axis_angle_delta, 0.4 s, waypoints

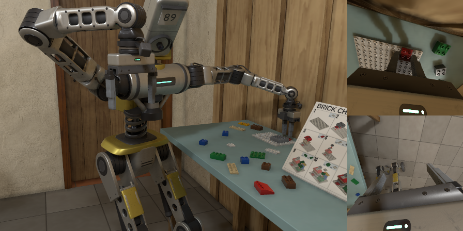R 370 -321 344, 0 0 -100, 0 -100 0, 110. L 262 692 41, 0 0 -100, 94 -33 0, 32. Base. Camera 1036 -780 497, -72 65 -23, 67 74 1

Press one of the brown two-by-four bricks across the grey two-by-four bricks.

right position: 0.0 0.0 0.0
left position: -15.2 4.9 1.7; rotation: -0.01 0.01 1.00 13.2; gripper: 6.2
base: 0.0 0.0 0.0
